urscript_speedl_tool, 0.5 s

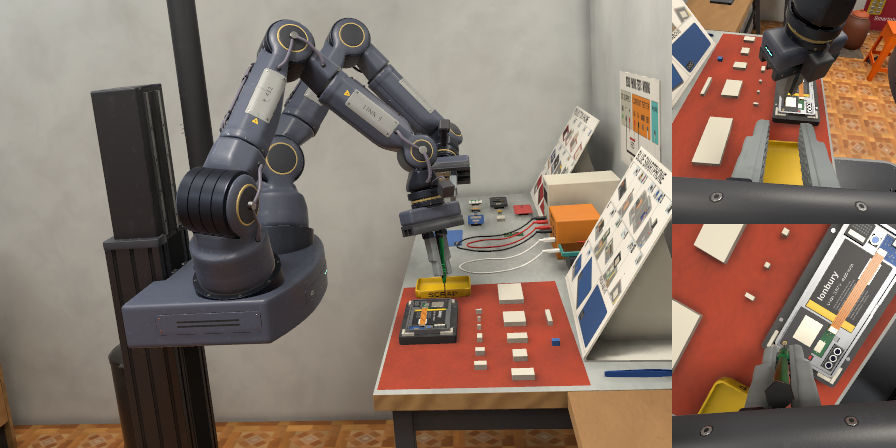R 159 423 1431, 11 97 -23, -90 0 -44, 8. L 194 322 1607, -14 42 -89, -99 0 16, 24. Base. Camera 1286, -2 22 98, 100 10 0

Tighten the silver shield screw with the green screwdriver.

speedl(in_tool([0.005, 0.009, 0.001, 0.53, 0.00, -2.00]), a=5) # right
rq_move(255) # right
speedl(in_tool([0.000, 0.000, 0.000, 0.00, 0.00, 0.00]), a=5) # left
rq_move(199) # left
set_base([0.000, 0.000, 0.000])
